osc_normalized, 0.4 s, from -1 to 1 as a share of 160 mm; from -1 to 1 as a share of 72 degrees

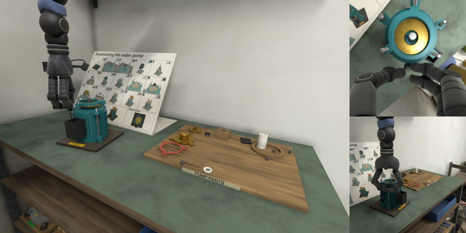R 644 4 129, 0 0 -100, -89 -46 1, 9, tips 0 -16 159, 15 15 160, -15 14 160. Base. Camera 141 -498 303, 93 20 -30, 22 -97 4

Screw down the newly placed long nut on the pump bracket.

[-0.014, -0.009, -0.005, 0.000, 0.000, 0.171, 1.00, 0.000, 0.039, 0.000, 0.000, -0.026, 0.000, 0.000, -0.033, -0.001, 0.000, 0.000, 0.000]
